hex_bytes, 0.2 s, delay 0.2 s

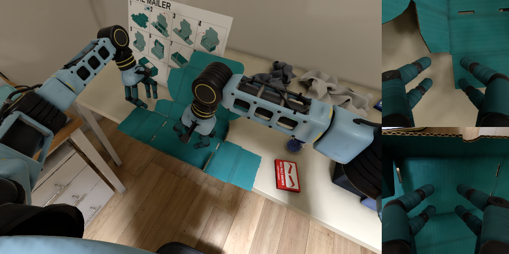R 4 460 320, -18 98 10, -87 -20 44, 31, tips 18 -23 131, 19 24 131, -19 23 131, -19 -23 131. L -163 485 503, 29 94 -17, -52 0 -85, 40, tips 19 28 131, 19 -28 131, -19 -28 131, -19 28 131. Base. Head 20 52. Camera 1303, 0 79 61, 100 0 0

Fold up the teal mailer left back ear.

7F97E7886800800800BAA8008008008008008008008008008008008008007FC80080A810800A4A800800800800800800800800800800800800800800800800800
